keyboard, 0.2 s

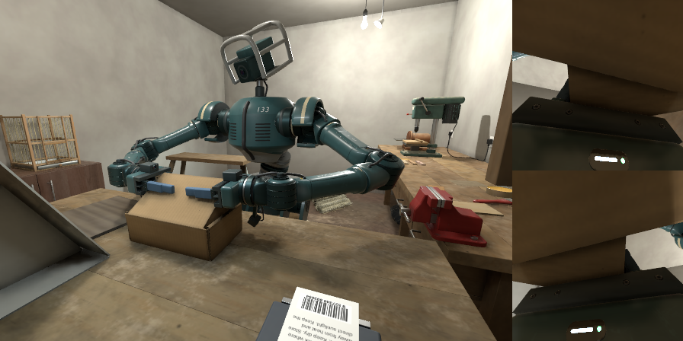R -199 170 582, 92 5 -38, 39 -4 92, 59. L -140 170 558, -92 5 38, -38 4 -92, 59. Base. Camera 298, 0 23 97, 100 1 0

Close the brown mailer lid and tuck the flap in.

R> d1 f7 w4 k4 j1 x1 L> d2 f7 w3 k3 j1 x1
